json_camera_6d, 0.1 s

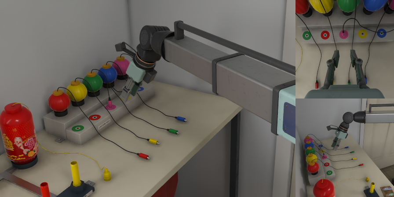R -58 -17 1434, -35 67 65, 57 -40 72, 33. Camera 733, -6 -89 -45
{"arm": {"position": [-0.058, -0.017, 1.434], "rotation": [-0.743, -0.624, 0.244, 0.571, -0.399, 0.718], "gripper": 0.033}}

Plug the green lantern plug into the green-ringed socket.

{"arm": {"position": [-0.020, -0.004, 1.417], "rotation": [-0.816, -0.355, 0.457, 0.574, -0.401, 0.713], "gripper": 0.033}}
